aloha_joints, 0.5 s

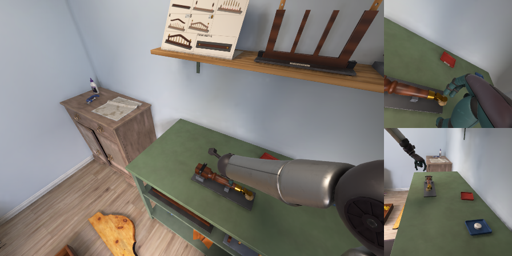R joints -24 20 20 115 -61 46 108, 446 212 222, 0 0 -100, 93 -37 0, 49, tips 15 14 124, 24 76 126, 6 80 125, -10 40 66, -21 39 60. Torso joints 778. Base. Camera 16 197 825, 68 38 -63, 49 -87 0
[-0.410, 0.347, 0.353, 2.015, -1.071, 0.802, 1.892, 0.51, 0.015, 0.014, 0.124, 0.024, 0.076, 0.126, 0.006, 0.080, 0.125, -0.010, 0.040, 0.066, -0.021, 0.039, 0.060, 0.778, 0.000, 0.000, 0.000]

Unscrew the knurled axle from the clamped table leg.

[-0.427, 0.408, 0.303, 1.886, -0.929, 1.029, 2.036, 0.33, 0.015, 0.024, 0.123, 0.024, 0.070, 0.125, 0.006, 0.070, 0.124, -0.010, 0.040, 0.066, -0.021, 0.039, 0.060, 0.778, 0.000, 0.000, 0.000]
